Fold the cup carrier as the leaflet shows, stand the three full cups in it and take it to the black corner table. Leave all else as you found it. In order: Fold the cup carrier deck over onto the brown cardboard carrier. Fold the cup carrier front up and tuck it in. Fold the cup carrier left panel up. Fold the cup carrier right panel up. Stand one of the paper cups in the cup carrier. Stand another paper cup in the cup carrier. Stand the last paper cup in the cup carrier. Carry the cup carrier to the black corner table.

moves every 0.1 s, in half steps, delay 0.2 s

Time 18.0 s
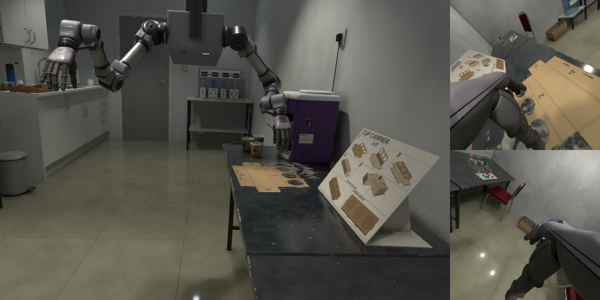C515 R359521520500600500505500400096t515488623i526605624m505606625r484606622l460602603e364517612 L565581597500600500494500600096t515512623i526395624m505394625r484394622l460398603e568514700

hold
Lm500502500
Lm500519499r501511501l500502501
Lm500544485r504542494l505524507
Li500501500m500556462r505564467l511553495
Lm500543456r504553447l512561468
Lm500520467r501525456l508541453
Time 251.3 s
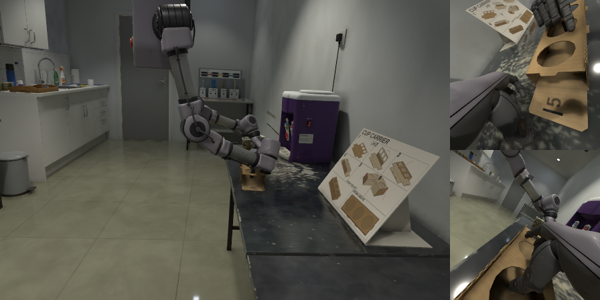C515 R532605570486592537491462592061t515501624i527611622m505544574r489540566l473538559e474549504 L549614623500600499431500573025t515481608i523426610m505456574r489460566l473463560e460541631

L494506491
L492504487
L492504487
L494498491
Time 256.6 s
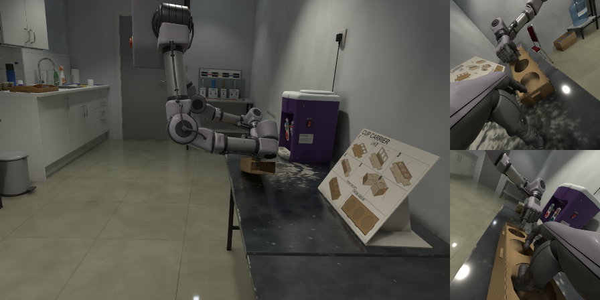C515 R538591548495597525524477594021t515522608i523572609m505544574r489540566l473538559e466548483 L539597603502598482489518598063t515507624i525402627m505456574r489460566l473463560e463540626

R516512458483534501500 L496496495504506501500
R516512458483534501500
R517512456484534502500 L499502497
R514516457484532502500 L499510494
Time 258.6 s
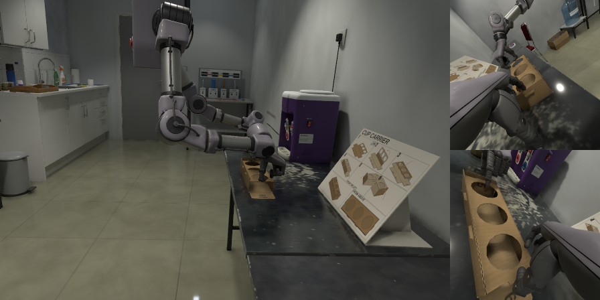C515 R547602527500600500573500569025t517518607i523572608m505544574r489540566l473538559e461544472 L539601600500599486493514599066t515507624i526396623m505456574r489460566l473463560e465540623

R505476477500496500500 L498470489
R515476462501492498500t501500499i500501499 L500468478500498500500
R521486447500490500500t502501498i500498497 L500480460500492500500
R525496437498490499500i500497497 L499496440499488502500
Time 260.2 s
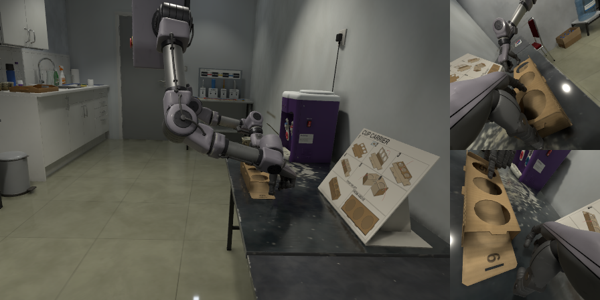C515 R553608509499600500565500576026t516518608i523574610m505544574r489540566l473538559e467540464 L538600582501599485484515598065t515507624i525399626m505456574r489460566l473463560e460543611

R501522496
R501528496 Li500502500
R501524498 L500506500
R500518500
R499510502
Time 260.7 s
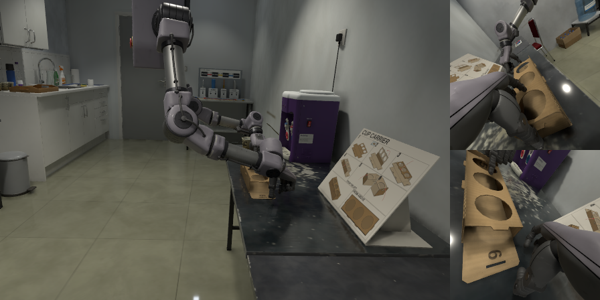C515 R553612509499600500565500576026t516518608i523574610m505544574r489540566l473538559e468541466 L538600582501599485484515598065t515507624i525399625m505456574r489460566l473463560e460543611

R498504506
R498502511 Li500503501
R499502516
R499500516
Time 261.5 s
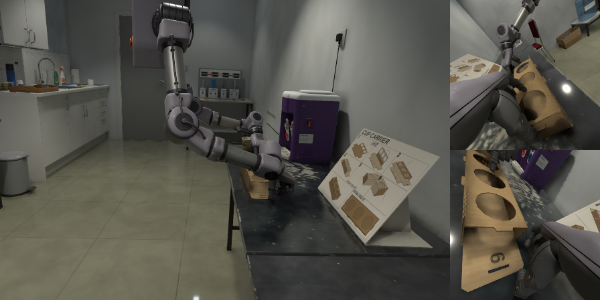C515 R553613512500600500565500576027t514517609i523574610m505544574r489540566l473538559e467542468 L538600581501599485484515597064t515507624i525400626m505456574r489460566l473463560e460543611

R497480508508492496500t503503500
R493476510510488492500
R493474514511484491500t503504499
R491474518513482492500t504504499
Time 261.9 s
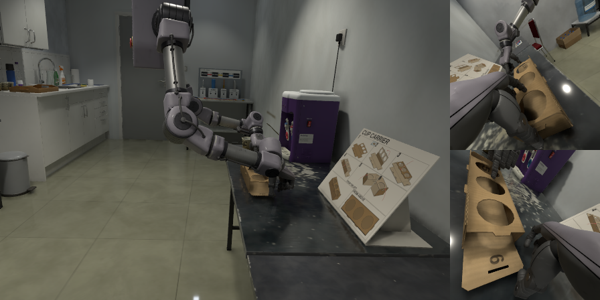C515 R553609512502600503562496579028t514516609i523575610m505544574r489540566l473538559e466541466 L538600582501599485484515597064t515507624i525400626m505456574r489460566l473463560e460543611

R490474522514480493500t504505499
R488474526515476491500
R488476526515476491500t503504500
R485480526517476492500
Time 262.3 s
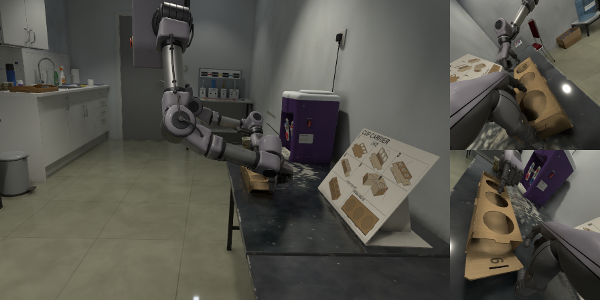C515 R551604516507599512550486585026t515518608i523575610m505544574r489540566l473538559e465541465 L538600582501599485484515597064t515508624i525400626m505456574r489460566l473463560e460543611

R485484526518476495500i500499500
R488488526516476494500t501501500 Li500501501
R490496522515478495500t500499500
R490506522515480495500
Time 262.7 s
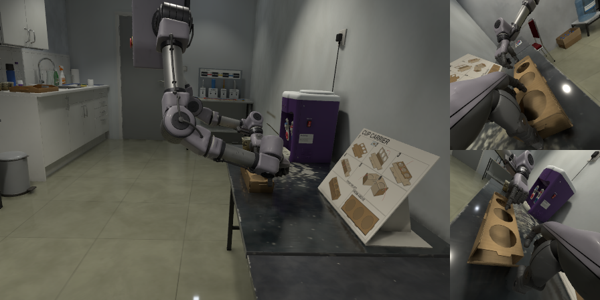C515 R549600522509596525534474590023t518521608i523574610m505544574r489540566l473538559e466542467 L538600582501599485484515597064t515508624i525400626m505456574r489460566l473463560e460543611

R491512521t499499500
R494510520503494499500t499499500
R498506518500498500500
R501504517t499499500 Li500501500
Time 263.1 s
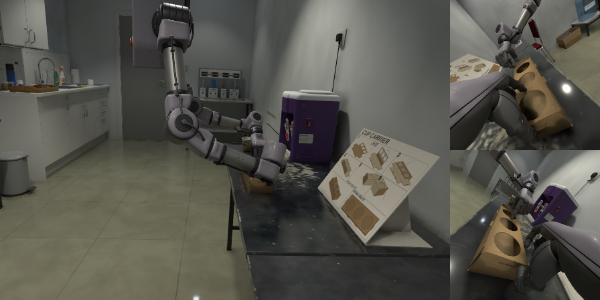C515 R547601526508594533523466591024t517520608i523574610m505544574r489540566l473538559e467543471 L538600582501599485484515597064t515508624i525400626m505456574r489460566l473463560e460543611

R498504521 Lt500499500i500498499
R497504522t499501501 Lt500493502i500502501m500500499r500500499l500500499
R497504508 Lt501486503i500506501m500500497r500500497l500500497
R497506493 Lt501483503i500508501
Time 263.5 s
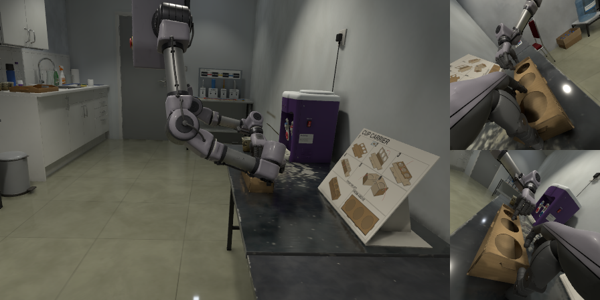C515 R547601529508594533522466592027t515517608i523574610m505544574r489540566l473538559e467544473 L539600582501599484484516597064t515510624i525404627m505456574r489460566l473463560e460543611

R499506480t502503501 Lm500500497r500500497
R500504471 Lt500487502i499508501m500500497r500500497l500500498
R501500469 L496508495t500492502i499507502m500500497l500500498
R501496477t500500499 Lt501496501i500506501m500500497r500500497l500500498
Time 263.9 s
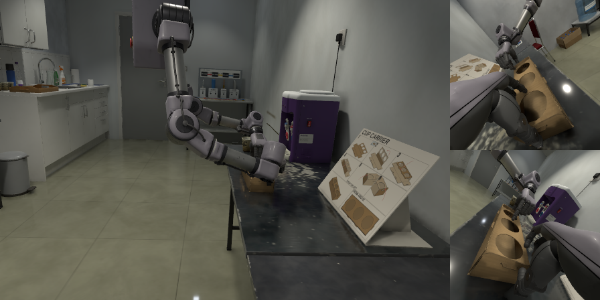C515 R547601527508594533522466591025t515519609i523574610m505544574r489540566l473538559e468543471 L539600582501599485484515597059t515503625i525401626m505456571r489460563l473463557e460543611

R499496487 Lt501497501i500503501m500500497r500500497l500500498
Lt501495501i500505501m500500497l500499498
Rt500499500 Lt500494501i499507502m500500497r500499498l500499498
R501500498 Lt500491501i499509502m500500497r500499498l500499498
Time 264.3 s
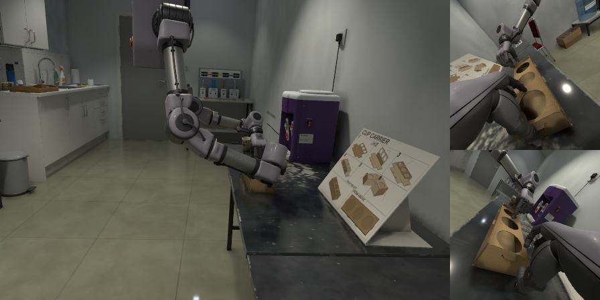C515 R547601523508594533522466591024t516519608i523574610m505544574r489540566l473538559e468542469 L538600582501599485483515597061t515504625i525400626m505456568r489459560l473463555e460543611

R499498497 L497506498t500491501i499510502
R501492496 L497498501t501496501i500507502m500500501r500500501l500500501
R498480492 L495486504t500504499i500499500m500500506r500501505l500501505
R499462487 L495466511t501510497i501494498m500499508r500501508l500502506
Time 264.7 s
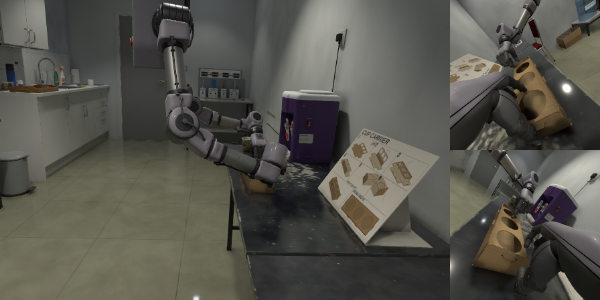C515 R547600523508594533522466591025t516519608i523574610m505544574r489540566l473538559e468542469 L538600582501599485483515597059t515502625i525400626m505456564r488459557l473462552e460543611

R498444482497500501500 L492448516t500511497m500499507r500501507l500501505
R492426476491500503500 L475442520500498500500m500500505l500500503
R484414473485500505500 L452444521500496500500
R479420477485500505500 L428452522500496500500i500499500
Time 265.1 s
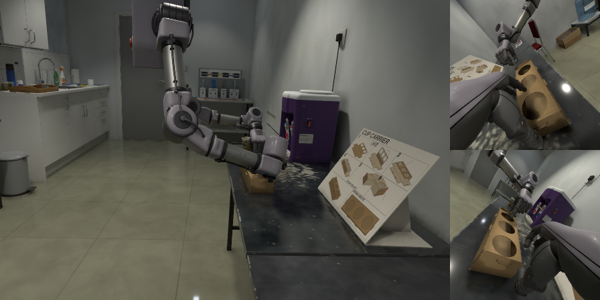C515 R547593521508594533522466591025t516519608i523574610m505544574r489540566l473538559e467540464 L537594584501599486483514598067t515509624i526397625m505456571r489460564l473463558e458544611

R480434482488498504500 L416458526500496500500
R488452490492498502500 L408458530500496500500
R493470493494500501500 L406458529500494500500
R495488497 L407458528
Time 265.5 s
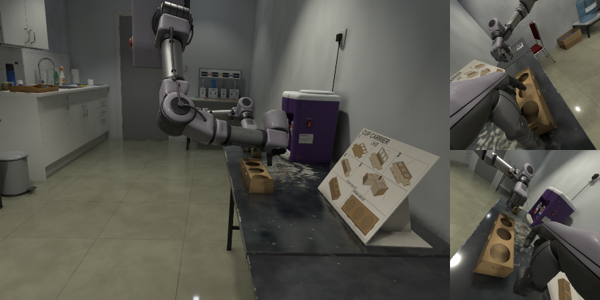C515 R544577515506597523523476594025t516519608i523574610m505544574r489540566l473538559e467530450 L525583588502599486481514597071t515512623i526395625m505456574r489460566l473463559e445548612

L411460525499496502500
L422464523499496502500
L435470519500496500500
L453480512
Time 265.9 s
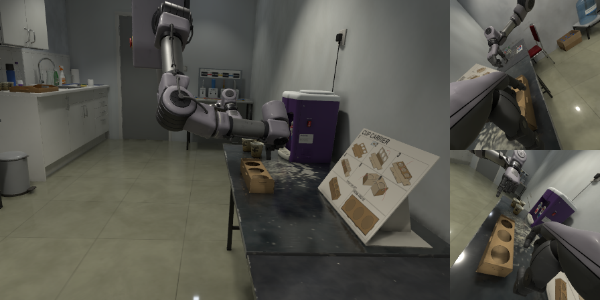C515 R542573514505598520523479595025t516519608i523574610m505544574r489540566l473538559e467527447 L504574595504599486477514596071t515512623i526395625m505456574r489460566l473463559e424551619

L473488508
L489494505
hold
hold
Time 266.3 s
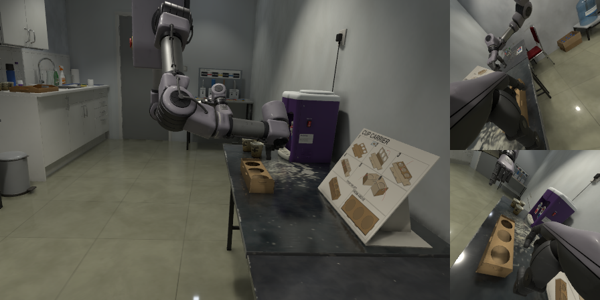C515 R543573514505598521523479595025t516519608i523574610m505544574r489540566l473538559e467527447 L496570597504599486476514596071t515512623i526395625m505456574r489460566l473463559e417550623

hold
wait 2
R502500501 L504500498
hold
L504500498
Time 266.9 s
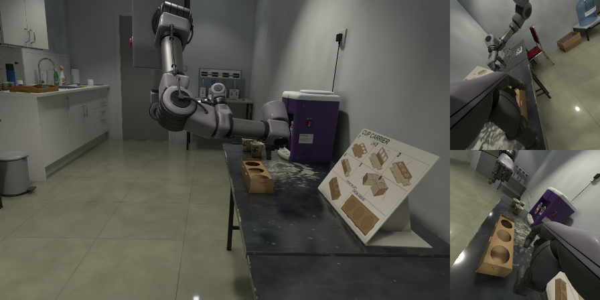C515 R543573514505598521523479595025t516519608i523574610m505544574r489540566l473538559e467527447 L496570597504599486476514596071t515512623i526395625m505456574r489460566l473463559e418550623

hold
R500500500
hold
B500502500
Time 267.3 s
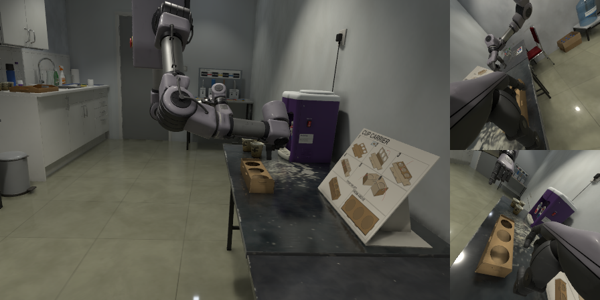C515 R543573514505598521523479595025t516519608i523574610m505544574r489540566l473538559e467527447 L496570597504599486476514596071t515512623i526395625m505456574r489460566l473463559e418550622

B501507499
B501515497
B502524495
B503532493
B504540492
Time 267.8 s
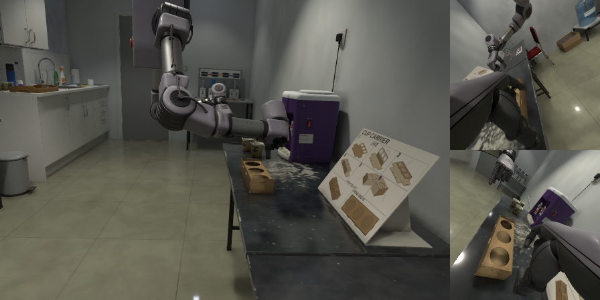C515 R542573518505598520524479595025t516519608i523574610m505544574r489540566l473538559e465527452 L496570601504599486476514596071t515512623i526395625m505456574r489460566l473463559e418550627

L501500503500498500500 B505547491
B505555490
B506559489
B506564488
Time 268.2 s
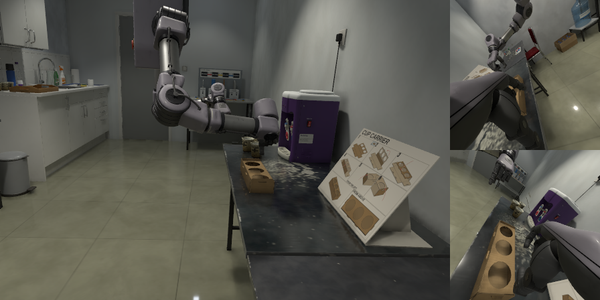C515 R538573532506598520526479594025t516519608i523574610m505544574r489540566l473538559e461527464 L494570615503599486478514596071t515512623i526395625m505456574r489460566l473463559e417550640

B507568487
B507571486
B508574485
B508575485
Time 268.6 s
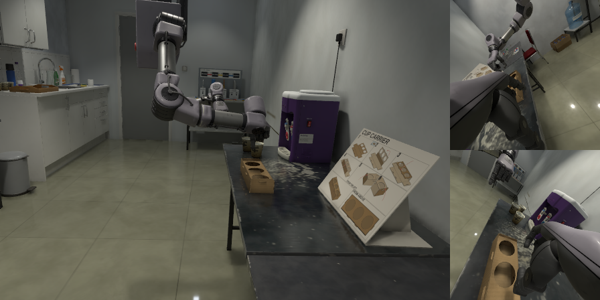C515 R532573554506598520529479593025t516519608i523574610m505544574r489540566l473538559e453527488 L491570639503599486481514597071t515512623i526395625m505456574r489460566l473463559e415550666

B508575485
B507573486
B507571486
B507569487
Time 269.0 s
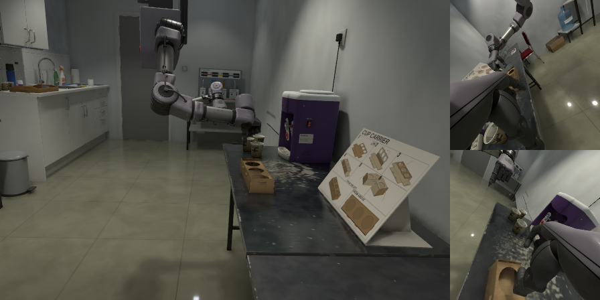C515 R527573581507598520533479592025t516519608i523574610m505544574r489540566l473538559e445527518 L489570668502599486485514598071t515512623i526395625m505456574r489460566l473463559e414550697

B507565487
B506560488
B505554489
B504547491
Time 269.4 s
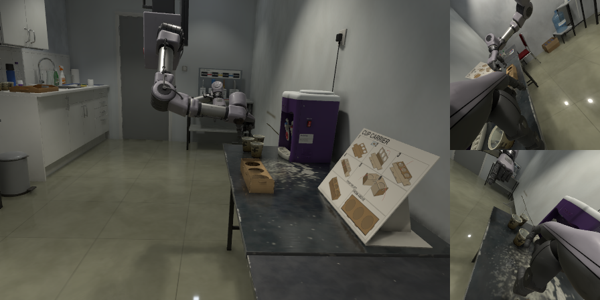C515 R522573607508598520537479590025t516519608i523574610m505544574r489540566l473538559e437527551 L488570696502599486489514598071t515512623i526395625m505456574r489460566l473463559e415550732

B504541493
B503534494
B502525495
B501516496
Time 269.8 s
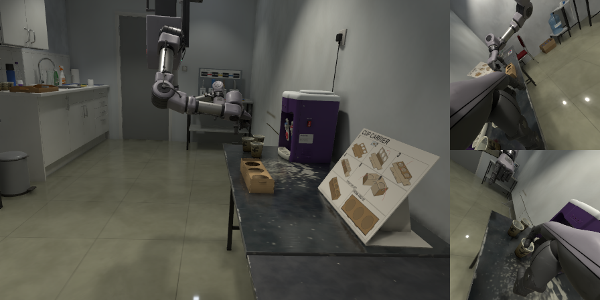C515 R520573623509598520539479590025t516519608i523574610m505544574r489540566l473538559e434527568 L488570712501599486492514599071t515512623i526395625m505456574r489460566l473463559e415550750

B501508498
hold
hold
hold
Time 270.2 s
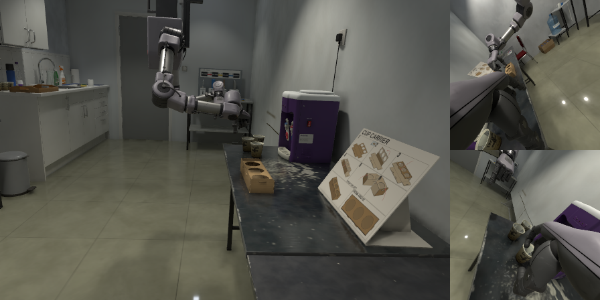C515 R520573626509598519540479589025t516519608i523574610m505544574r489540566l473538559e433527573 L488570715501599486492514599071t515512623i526395625m505456574r489460566l473463559e416550754

hold
hold
hold
hold
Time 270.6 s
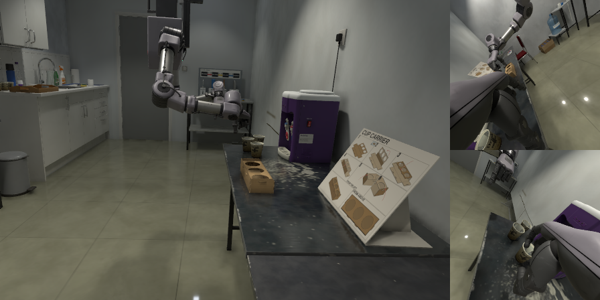C515 R520573625509598519540479589025t516519608i523574610m505544574r489540566l473538559e433527572 L488570715501599486492514599071t515512623i526395625m505456574r489460566l473463559e416550754

Rt500499503i500503504m500500503
Rt499493510i501511512m500502517
Rt499482515i502523515m500517538
Rt500474512i502525510m500550546
Rt500477505i502520503m500555534
Rm500546513
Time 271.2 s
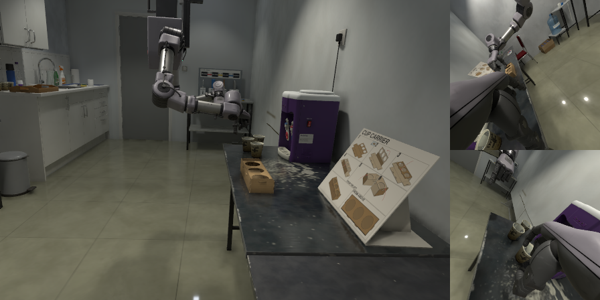C515 R520573626509598519540479589049t515507621i525592624m505550602r489540566l473538559e433527573 L488570715501599486492514599071t515512623i526395625m505456574r489460566l473463559e416550754

Rt500494499m500523501
hold
hold
hold
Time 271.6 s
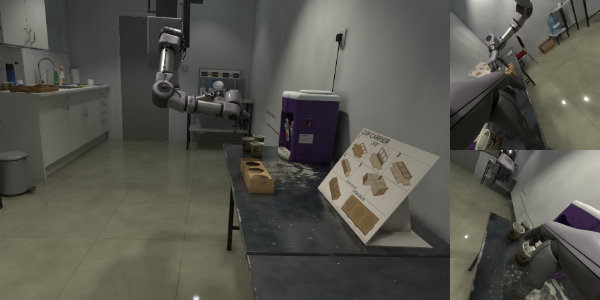C515 R520573626509598519540479589096t515488623i526606624m505605625r489540566l473538559e433527573 L488570715501599486492514599071t515512623i526395625m505456574r489460566l473463559e416550754

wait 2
R507502507499504502500
R516504515496508502500
R531508530495514504500
R543514543492520504500
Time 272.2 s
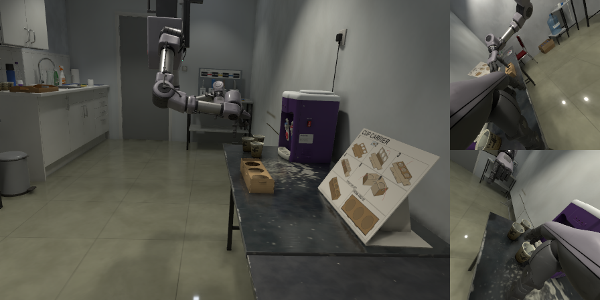C515 R521574627508598518542480589096t515488623i526606624m505606625r489540566l473538559e434529574 L488570715501599486492514599071t515512623i526395625m505456574r489460566l473463559e416550754

R557518555490526508500
R568520564489530509500
R572520569487534508500
R572520569487534508500
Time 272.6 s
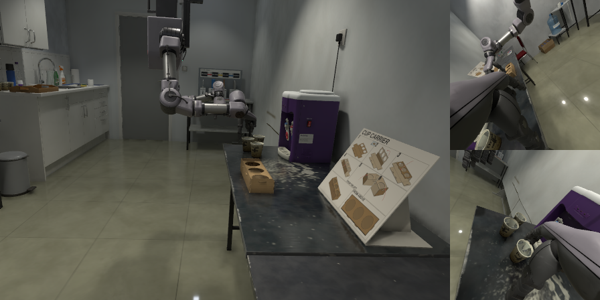C515 R532577637505599511557488581096t515488623i526606624m505606625r489540566l473538559e442538588 L488570715501599486492514599071t515512623i526395625m505456574r489460566l473463559e416550754

R563518561488530507500
R553514550491524506500
R537510534492518504500
R523506520494510501500
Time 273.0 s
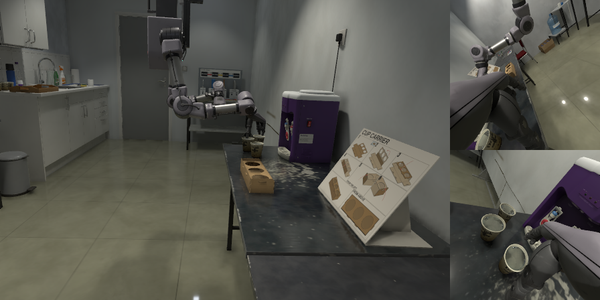C515 R545581649501600502574498568096t515488623i526606624m505606625r489540566l473538559e453545607 L488570715501599486492514599071t515512623i526395625m505456574r489460566l473463559e416550754

R509504508497504501500
R503502502
hold
hold
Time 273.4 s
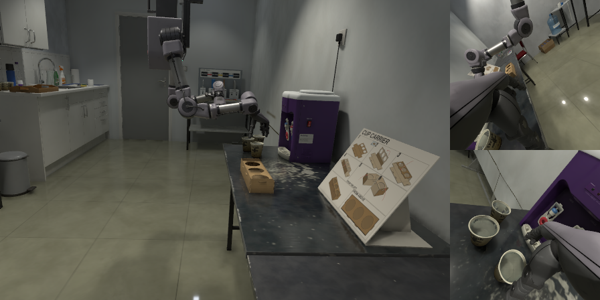C515 R548582652500600500577500564096t515488623i526606624m505606625r489540566l473538559e456545612 L488570715501599486492514599071t515512623i526395625m505456574r489460566l473463559e416550754

hold
R498500499
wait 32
R500506500t500506501i500496501m500499500
R500514500t500509501i499492501m500495500
R500528500t500512501i499489501m500492500
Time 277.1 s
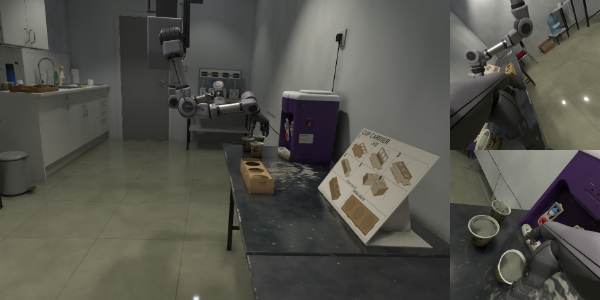C515 R548582652500600500577500564096t515488623i526606624m505606625r489540566l473538559e456545612 L488570715501599486492514599071t515512623i526395625m505456574r489460566l473463559e416550754

R500542500t500511500i499489500m500490500
R498548499t500511500i499490500m500489500
R497548501t500511500i499490500m500489500
R500536500i499489500m500489500
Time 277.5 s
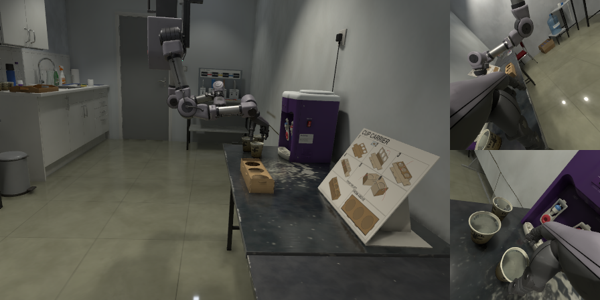C515 R548589652500600500577500564078t515502624i525593625m505597625r489540566l473538559e455546613 L488570715501599486492514599071t515512623i526395625m505456574r489460566l473463559e416550754

R500522500t500503500i500499500m500489500
Rt500504500i500499500m500501500
Rt501509500i500499500m500501500r500500499l500500499
Rt501514500i500495500m500500499r500500497l500500497
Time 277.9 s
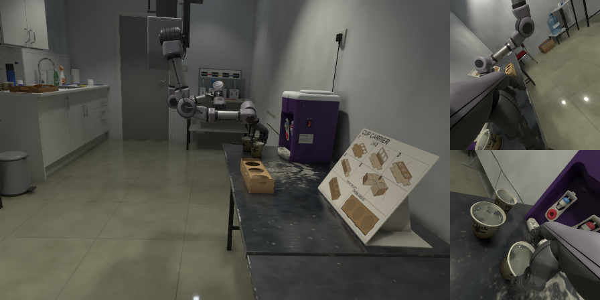C515 R548595652500600500577500564064t515506624i524586625m505586625r489540566l473538559e454546614 L488570715501599486492514599071t515512623i526395625m505456574r489460566l473463559e416550754

Rm500496499
Rt501513499i499493500m500494499r500500497
Rm500494500r500500497l500500498
Rl500500498
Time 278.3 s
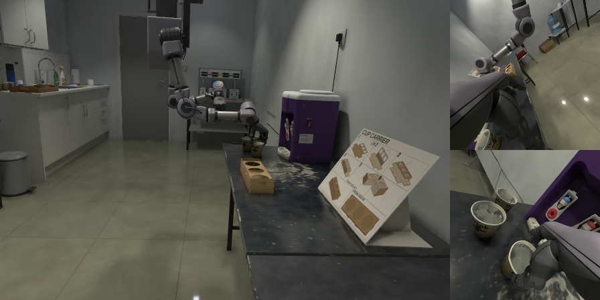C515 R548595652500600500577500564062t515511624i524587625m505588625r489540564l473538557e454546614 L488570715501599486492514599071t515512623i526395625m505456574r489460566l473463559e416550754

Rt501511499i499492500m500494500r500500497l500500498
Rt501511499r500500497l500501498
hold
Rt501512499i499493500m500495499r500501497l500501498
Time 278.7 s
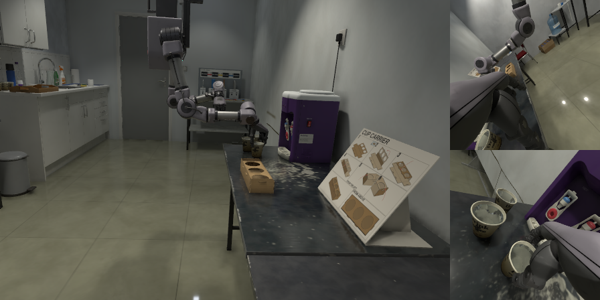C515 R548595652500600500577500564058t515513624i524586625m505586625r489540561l473538555e454546614 L488570715501599486492514599071t515512623i526395625m505456574r489460566l473463559e416550754

hold
hold
Rt501512499i499493500m500495500r500501499l500501499
hold
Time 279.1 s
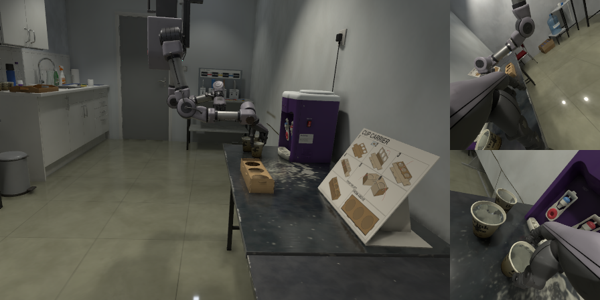C515 R548595652500600500577500564056t515513624i524584625m505585625r488541557l473539552e454546614 L488570715501599486492514599071t515512623i526395625m505456574r489460566l473463559e416550754

hold
R500496500
R500486500
R500466500
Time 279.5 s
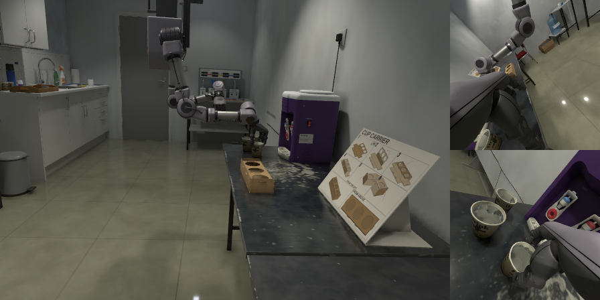C515 R548595652500600500577500564054t515514624i524583626m505584625r488542556l472540552e454546614 L488570715501599486492514599071t515512623i526395625m505456574r489460566l473463559e416550754

R501448496t501512499i499493499m500495499r500501499l500501499
R500436486500502500500
R499432473
R498442456500504500500
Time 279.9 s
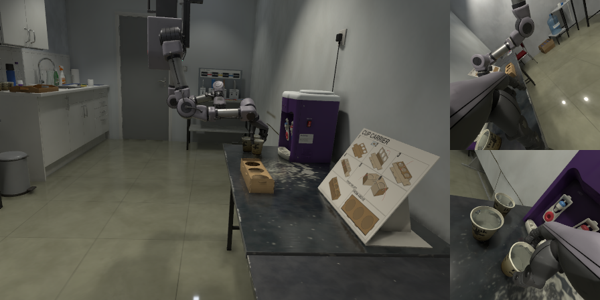C515 R547589652500600500577500564053t515515624i524583626m505584625r488542556l472540551e454546613 L488570715501599486492514599071t515512623i526395625m505456574r489460566l473463559e416550754

R496456440500506500500
R494476422500506500500t501512498i499493499m500494499
R491490408500508500500
R492498399500508500500
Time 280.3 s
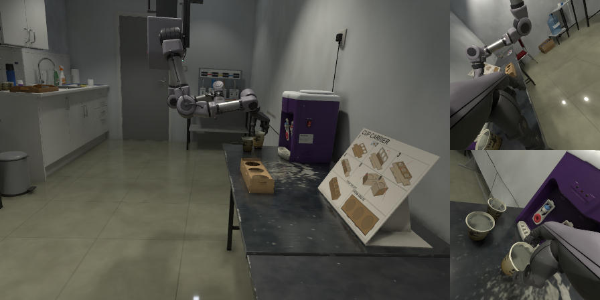C515 R547577641500600500579500561052t515516624i524582625m505583625r488543555l472541551e454541599 L488570715501599486492514599071t515512623i526395625m505456574r489460566l473463559e416550754

R491500394500508500500
R492500389500510500500
R490500388500510500500
R492498389500510500500
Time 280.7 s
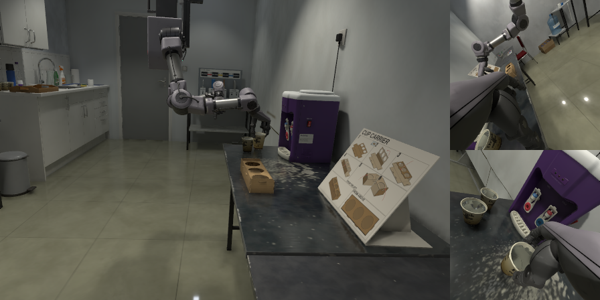C515 R545576621500600500582500557051t515516624i524582625m505583625r488543555l472541551e450532582 L488570715501599486492514599071t515512623i526395625m505456574r489460566l473463559e416550754

R492500389500510500500
R492500389500510500500
R492500392500508500500
R491500391499508502500
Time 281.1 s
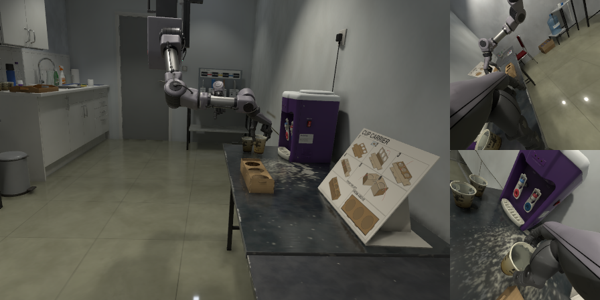C515 R543576598500600500586500551051t515516624i524582625m505583625r488543555l472541551e445522569 L488570715501599486492514599071t515512623i526395625m505456574r489460566l473463559e416550754

R491500391497510501500
R492500389498510499500t501510499i499493500
R492500392500508500500
R492500389500510500500
